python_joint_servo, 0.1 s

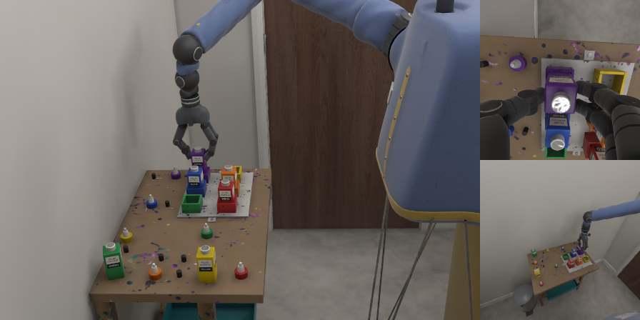R joints 114 45 -128 108 -67 11 -30, 724 -331 109, -3 -1 -100, -100 2 3, 37, tips 0 -30 176, 15 30 178, -15 29 178. Torso joints 723. Base. Camera 412 1325 946, 9 -88 -46, -100 -7 -6
arm.servo_j([1.989, 0.791, -2.232, 1.886, -1.171, 0.185, -0.522])
arm.gripper.move(0.037)
arm.move_thumb(0.000, -0.030, 0.176)
arm.move_index(0.015, 0.030, 0.178)
arm.move_middle(-0.015, 0.029, 0.178)
torso.move(0.723)
base.move(0.000, 0.000, 0.000)

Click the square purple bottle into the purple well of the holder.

arm.servo_j([1.968, 0.791, -2.231, 1.882, -1.162, 0.171, -0.498])
arm.gripper.move(0.022)
arm.move_thumb(0.000, 0.003, 0.162)
arm.move_index(0.015, 0.003, 0.169)
arm.move_middle(-0.015, 0.002, 0.168)
